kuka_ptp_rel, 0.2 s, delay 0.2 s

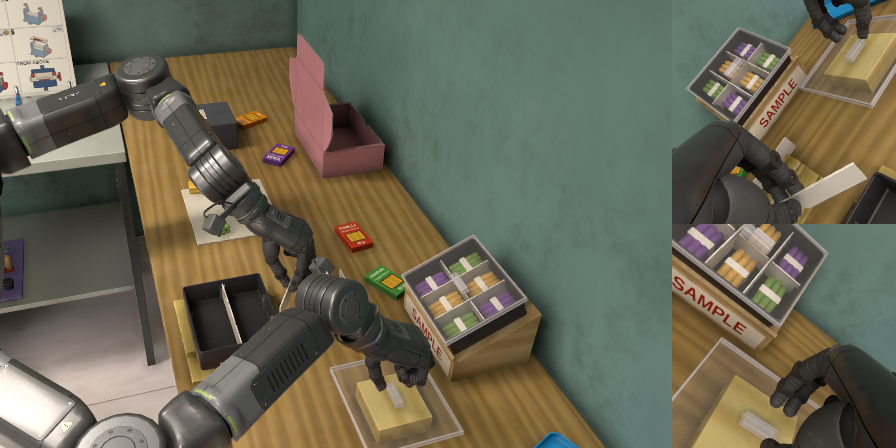R joints 95 51 -77 84 -115 66 -146, 652 -299 81, 4 0 -100, 100 4 4, 26, tips 15 26 125, 24 67 126, 7 67 125, -10 40 66, -22 39 60. L joints 112 15 -97 95 65 -63 64, 553 -69 101, 7 -4 -100, -90 42 -8, 0, tips 15 -40 124, 24 -51 126, 6 -53 125, -10 -42 57, -22 -41 52. Torso joints 187. Base. Camera 332 -930 853, 26 77 -58, 95 -29 4

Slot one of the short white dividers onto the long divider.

L: PTP_REL {A1 -0.62, A2 1.50, A3 0.76, A4 1.27, A5 3.37, A6 3.32, A7 -8.43}
